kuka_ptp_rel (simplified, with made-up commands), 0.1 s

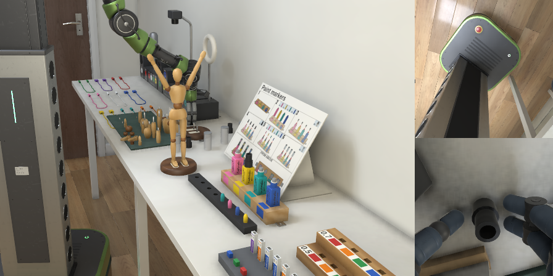R joints 73 15 44 42 -60 77, 252 -606 22, -7 -1 -100, -99 -13 7, 37, tips 0 -28 145, 12 26 146, -12 26 147. L joints -2 -43 132 34 -67 119, 235 159 244, 0 0 -100, 57 -82 0, 126, tips 0 75 145, 12 -74 147, -12 -74 147. Torso joints 829. Base. Camera -1848 -592 697, 94 -4 -34, -4 -100 1

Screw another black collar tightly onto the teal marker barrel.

; hold
